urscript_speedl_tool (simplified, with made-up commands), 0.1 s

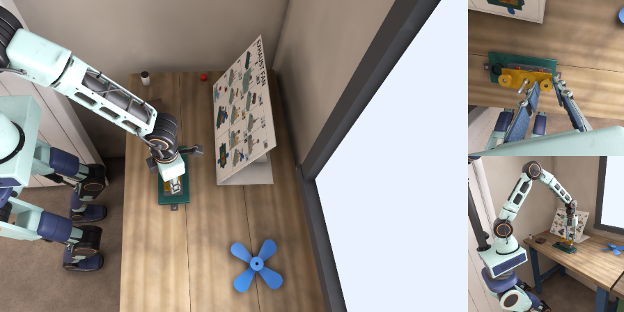R -109 945 413, 0 100 0, 48 0 -88, 33. Base. Camera 1058, 7 88 47, 100 -8 0

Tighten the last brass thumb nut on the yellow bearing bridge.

speedl(in_tool([0.000, 0.000, 0.000, 0.00, 0.00, -2.06]), a=5)
rq_move(193)
set_base([0.000, 0.000, 0.00])
